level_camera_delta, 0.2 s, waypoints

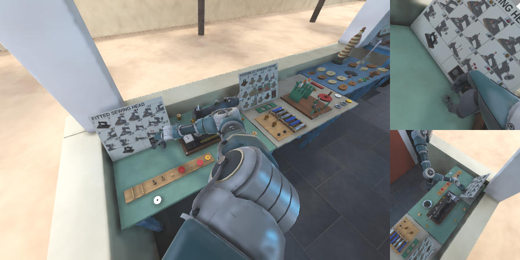R -217 754 497, 0 100 0, -76 0 65, 28, tips 14 25 124, 23 69 126, 6 68 125, -10 41 66, -21 39 60. Base. Head -57 50. Camera 798, 0 77 64, 100 0 0

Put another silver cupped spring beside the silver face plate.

R500521500500500500499t500500500i500500500l500500500 B500500500
